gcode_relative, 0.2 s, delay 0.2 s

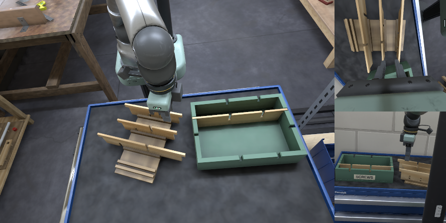R 477 142 116, 0 1 -100, -97 24 0, 26. Camera 790 181 596, -55 -7 -83, 5 99 -12

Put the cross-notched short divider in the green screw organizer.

G91 G1 X0.5 Y-23.2 Z-3.0 A0.0 B-0.2 C-1.2 S26.1
